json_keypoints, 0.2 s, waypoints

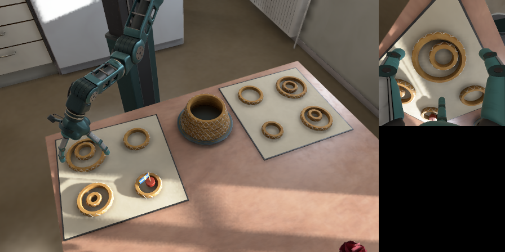R 87 -605 61, 0 1 -100, 36 93 1, 148, tips 0 -88 150, 76 44 150, -77 44 150. Base. Camera 710 -991 948, -29 56 -78, 89 46 0
{"arm": {"points": [86.8, -606.4, 181.2, 56.8, -683.2, 60.2, 117.5, -526.8, 62.2], "thumb": [0.0, -87.8, 150.3], "index": [76.5, 44.2, 150.0], "middle": [-76.8, 44.3, 149.9]}, "base": [0.0, 0.0, 0.000]}

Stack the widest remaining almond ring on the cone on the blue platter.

{"arm": {"points": [81.4, -613.5, 178.2, 50.3, -691.3, 58.2, 112.8, -535.6, 58.3], "thumb": [0.0, -87.6, 150.8], "index": [76.7, 44.0, 149.9], "middle": [-76.8, 44.6, 149.9]}}
